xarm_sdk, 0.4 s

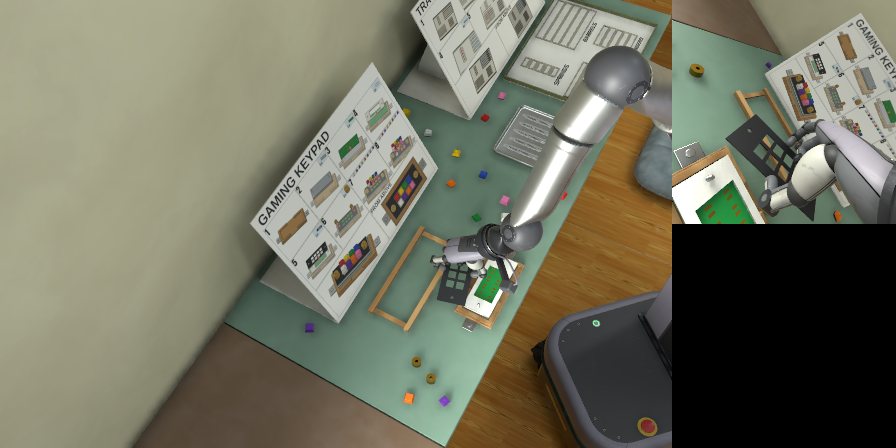R 509 -98 63, 0 0 -100, 86 -52 0, 31, tips 13 10 92, 13 69 93, 5 38 54, -8 36 48. Base. Camera 776 497 1312, -5 -53 -85, -96 25 -10
arm.set_servo_cartesian([509.4, -98.3, 62.8, 179.9, 0.0, 58.9])
arm.set_gripper_position(326)
arm.move_thumb(13.0, 10.1, 91.6)
arm.move_index(12.5, 69.5, 92.9)
arm.move_middle(5.1, 37.7, 54.4)
arm.move_ring(-8.4, 35.6, 48.2)
base.move(0.0, 0.0, 0.0)

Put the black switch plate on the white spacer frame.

arm.set_servo_cartesian([475.6, -99.8, 55.2, 180.4, 0.1, 44.8])
arm.set_gripper_position(167)
arm.move_thumb(13.0, 12.8, 91.6)
arm.move_index(12.9, 66.2, 92.5)
arm.move_middle(5.1, 37.7, 54.3)
arm.move_ring(-8.3, 35.8, 48.8)
